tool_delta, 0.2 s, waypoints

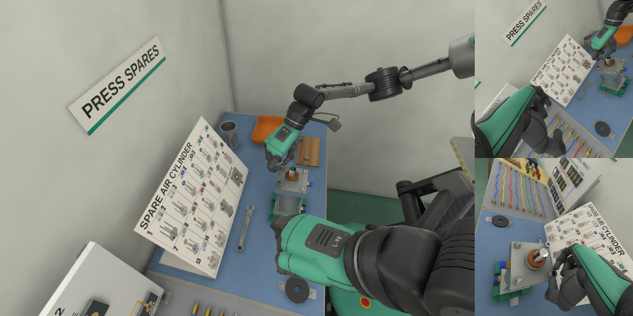R 81 545 443, 1 100 0, -80 0 -60, 8, tips 17 31 106, 18 63 108, 7 43 73, -10 41 64, -22 39 57. L 69 367 116, -1 100 0, 77 1 -64, 32, tips 16 -15 108, 16 -79 108, 6 -43 74, -10 -40 66, -21 -39 59. Base. Camera 729, -7 74 67, 100 10 0

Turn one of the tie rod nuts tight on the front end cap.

R501502500499500454499t500501500i500498500m500500500r500499502l500500502 L500500500t500500500i500500500m500500500r500500500l500500500 B500500500
